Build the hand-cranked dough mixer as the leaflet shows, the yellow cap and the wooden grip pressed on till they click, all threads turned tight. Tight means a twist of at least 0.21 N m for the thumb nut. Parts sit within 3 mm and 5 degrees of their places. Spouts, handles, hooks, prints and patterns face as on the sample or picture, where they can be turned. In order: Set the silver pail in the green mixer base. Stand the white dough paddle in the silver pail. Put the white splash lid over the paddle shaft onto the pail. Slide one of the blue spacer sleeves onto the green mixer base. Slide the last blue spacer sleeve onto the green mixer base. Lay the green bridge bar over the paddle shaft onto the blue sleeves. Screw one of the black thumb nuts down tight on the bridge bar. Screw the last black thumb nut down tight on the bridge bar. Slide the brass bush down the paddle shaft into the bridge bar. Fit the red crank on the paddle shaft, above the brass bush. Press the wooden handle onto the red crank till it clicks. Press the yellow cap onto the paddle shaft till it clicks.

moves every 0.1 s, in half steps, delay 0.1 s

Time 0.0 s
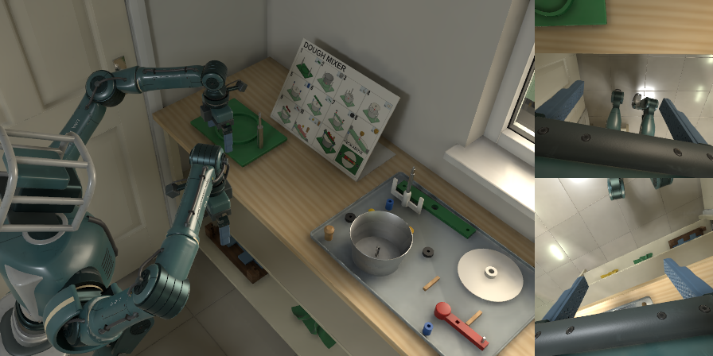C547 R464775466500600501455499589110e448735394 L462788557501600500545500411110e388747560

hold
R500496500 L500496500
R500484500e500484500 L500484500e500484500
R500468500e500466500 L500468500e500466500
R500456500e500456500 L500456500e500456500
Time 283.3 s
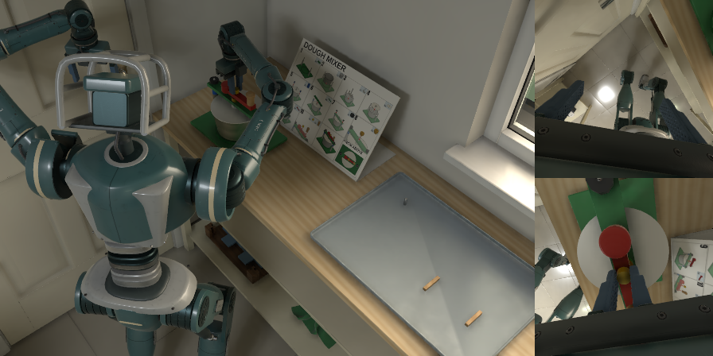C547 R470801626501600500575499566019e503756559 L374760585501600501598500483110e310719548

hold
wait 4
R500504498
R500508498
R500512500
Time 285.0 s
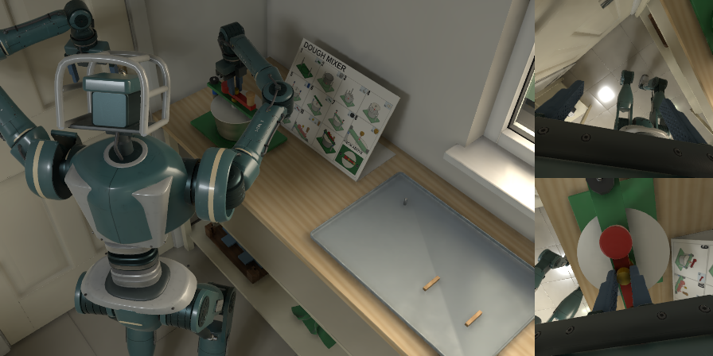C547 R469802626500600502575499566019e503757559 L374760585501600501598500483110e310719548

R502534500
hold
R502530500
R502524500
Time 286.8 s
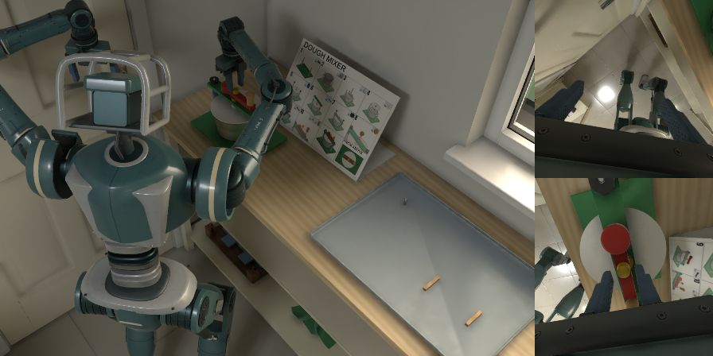C547 R470796626501600500575499566033e502754559 L374760585500600501598500483110e310719548

R529456452500500500540
R541470433500500502540
R549480420500500502540
R552488413498500500536
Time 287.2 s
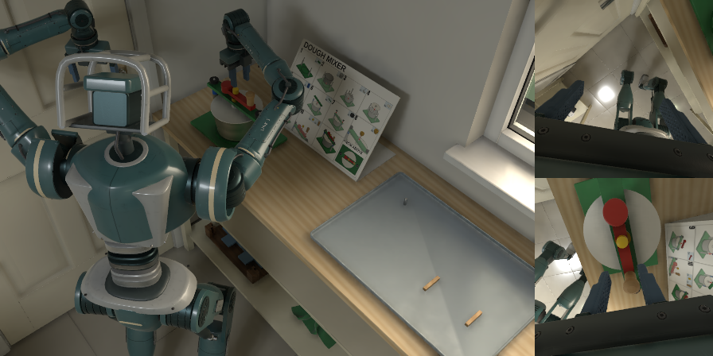C547 R475787617501600501575499566044e512750553 L374760585501600501598500483110e310719548

R554490411
R552490413e568488424
R550490414498500502500e561484420
R544492424
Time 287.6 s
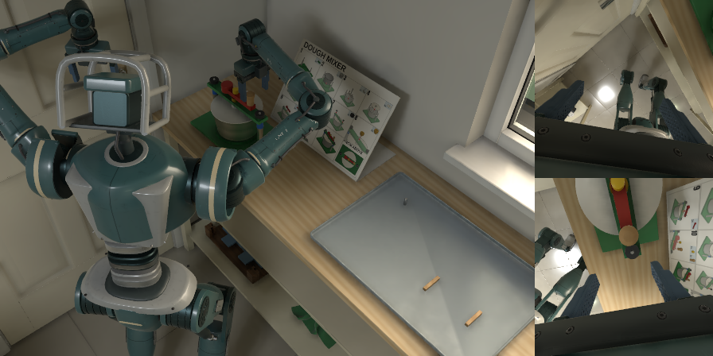C547 R488784596501600501575499566080e532748534 L374760585501600501599500483110e310719548

R537494437
R529496454
R520496467
R510498483
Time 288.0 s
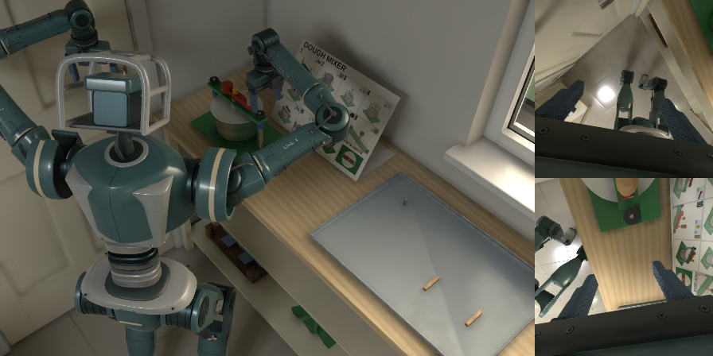C547 R496782584500600500575500566080e538750524 L374760585501600501599500483110e310719548

hold
hold
hold
hold
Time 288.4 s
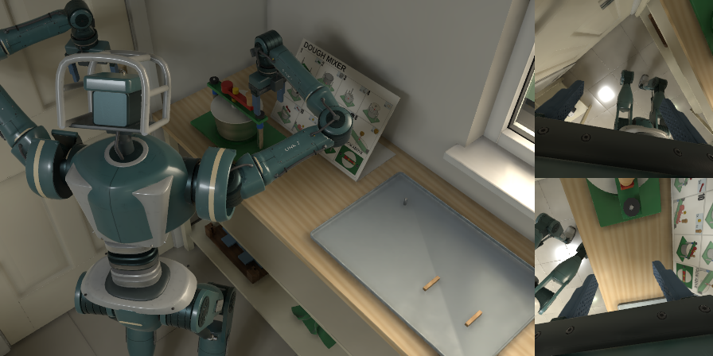C547 R497782582500600500575500566080e538750524 L374760585501600501599500483110e310719548

hold
hold
hold
hold
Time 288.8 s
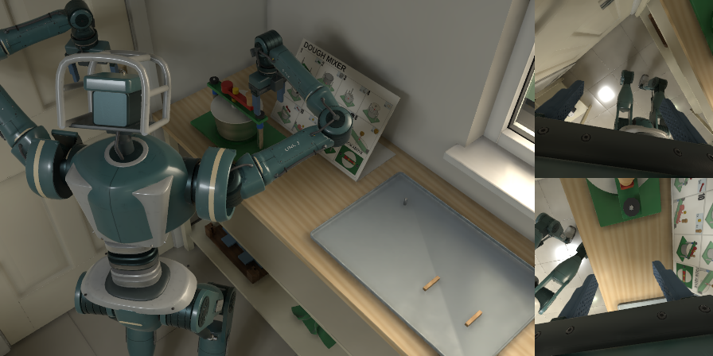C547 R497782582500600500575500566080e538750524 L374760585500600501599500483110e310719548

hold
hold
hold
hold
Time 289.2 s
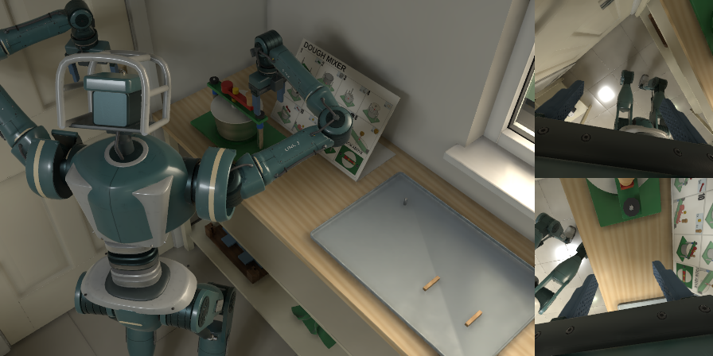C547 R497782582500600500575500566080e538750524 L374760585500600501599500483110e310719548

done
